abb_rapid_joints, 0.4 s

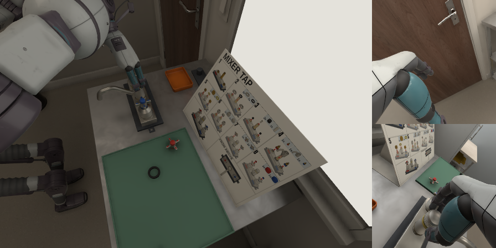R joints 155 25 -111 100 98 -110 152, 725 -97 143, 1 2 -100, 9 -100 -2, 41, tips 21 27 153, 33 89 155, 9 89 155. L joints 91 67 -19 108 69 -97 24, 705 476 205, 0 0 -100, -100 0 0, 119, tips 22 14 152, 30 -130 154, 6 -130 154. Torso joints 276. Base. Camera 691 -611 618, 23 47 -85, 91 -41 2
T_ROB_R: MoveAbsJ [155.3,24.7,-110.9,100.2,97.8,-110.1,151.8], vmax, fine, tool0;
T_ROB_R: g_MoveTo 41.3;
T_ROB_R: Set_thumb [20.9,27.1,153.0];
T_ROB_R: Set_index [33.5,88.5,154.5];
T_ROB_R: Set_middle [9.3,89.1,154.7];
T_ROB_L: MoveAbsJ [91.1,66.7,-19.1,108.0,68.9,-97.0,24.2], vmax, fine, tool0;
T_ROB_L: g_MoveTo 119.0;
T_ROB_L: Set_thumb [21.5,13.7,151.9];
T_ROB_L: Set_index [29.9,-129.7,153.6];
T_ROB_L: Set_middle [5.8,-130.2,154.5];
Set_torso [276.4];
Set_base [0.0,0.0,0.0];

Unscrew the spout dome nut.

T_ROB_R: MoveAbsJ [158.1,19.4,-118.3,90.0,115.8,-111.3,172.0], vmax, fine, tool0;
T_ROB_R: g_MoveTo 41.1;
T_ROB_R: Set_thumb [20.7,26.9,153.0];
T_ROB_R: Set_index [33.5,88.4,154.6];
T_ROB_L: MoveAbsJ [91.1,66.8,-19.0,108.1,69.0,-96.9,24.3], vmax, fine, tool0;
